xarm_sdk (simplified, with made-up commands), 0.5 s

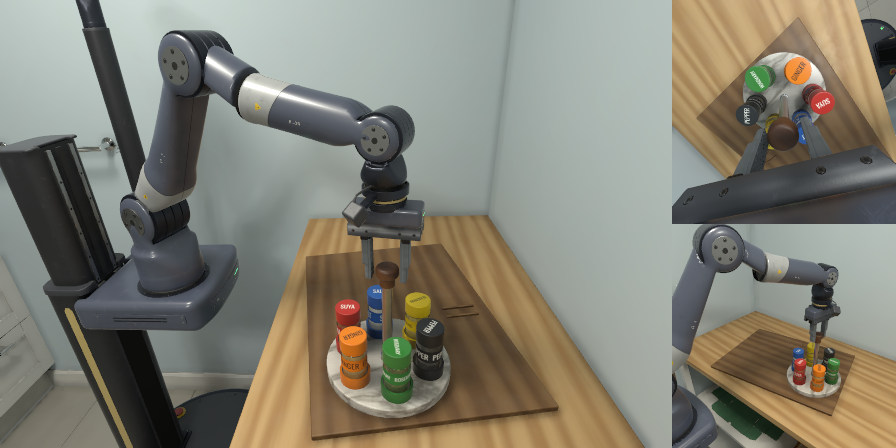R 562 -198 217, 1 -1 -100, -97 22 -1, 45. Base. Camera 548 -725 556, -11 90 -43, 99 9 -6
arm.set_servo_cartesian([561.8, -198.0, 217.3, -179.4, -0.2, -102.9])
arm.set_gripper_position(351)
base.move(0.0, 0.0, 0.0)

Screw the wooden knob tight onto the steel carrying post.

arm.set_servo_cartesian([561.8, -197.5, 217.1, -179.6, 0.6, -150.6])
arm.set_gripper_position(251)
